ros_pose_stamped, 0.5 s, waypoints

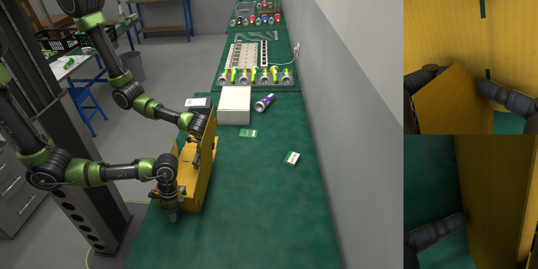R 407 -128 15, 1 37 -93, 3 93 37, 21, tips 0 -13 126, 12 26 130, -12 25 130. L 449 95 4, -17 -24 -96, 25 93 -27, 17, tips 0 15 126, 12 -20 131, -12 -19 130. Base. Camera 665 -632 796, -20 75 -63, 98 18 -11
right_pose: {position: {x: 0.4070, y: -0.1281, z: 0.0155}, orientation: {x: 0.017, y: 0.982, z: 0.190, w: 0.003}}
right_gripper: {position: 0.0210}
right_thumb: {thumb_x: 0.0000, thumb_y: -0.0130, thumb_z: 0.1259}
right_index: {index_x: 0.0115, index_y: 0.0256, index_z: 0.1304}
right_middle: {middle_x: -0.0115, middle_y: 0.0247, middle_z: 0.1302}
left_pose: {position: {x: 0.4486, y: 0.0953, z: 0.0040}, orientation: {x: -0.138, y: -0.979, z: 0.131, w: 0.068}}
left_gripper: {position: 0.0174}
left_thumb: {thumb_x: 0.0000, thumb_y: 0.0148, thumb_z: 0.1260}
left_index: {index_x: 0.0115, index_y: -0.0199, index_z: 0.1308}
left_middle: {middle_x: -0.0115, middle_y: -0.0193, middle_z: 0.1302}
base: {forward: 0.0000, left: 0.0000, turn_left: 0.000}

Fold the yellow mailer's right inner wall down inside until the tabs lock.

right_pose: {position: {x: 0.4078, y: -0.1259, z: 0.0752}, orientation: {x: 0.017, y: 0.985, z: 0.172, w: 0.004}}
right_gripper: {position: 0.0428}
right_thumb: {thumb_x: 0.0000, thumb_y: -0.0304, thumb_z: 0.1297}
right_index: {index_x: 0.0115, index_y: 0.0294, index_z: 0.1308}
right_middle: {middle_x: -0.0115, middle_y: 0.0294, middle_z: 0.1303}
left_pose: {position: {x: 0.4477, y: 0.0976, z: -0.0071}, orientation: {x: -0.138, y: -0.979, z: 0.134, w: 0.074}}
left_gripper: {position: 0.0490}
left_thumb: {thumb_x: 0.0000, thumb_y: 0.0466, thumb_z: 0.1364}
left_index: {index_x: 0.0115, index_y: -0.0202, index_z: 0.1308}
left_middle: {middle_x: -0.0115, middle_y: -0.0196, middle_z: 0.1303}
